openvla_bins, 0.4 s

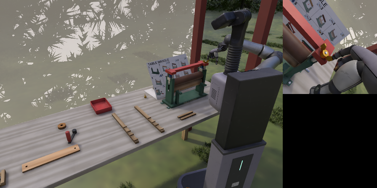R 520 -240 1431, 0 87 49, -51 -42 75, 47, tips 13 -1 105, 12 81 105, 6 36 62, -8 34 55. Base. Camera 771, -3 -88 -47

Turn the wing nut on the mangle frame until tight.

127 131 122 128 128 128 99 128 128 128 129 126 128 128 128 128 128 128 128 128 128 128
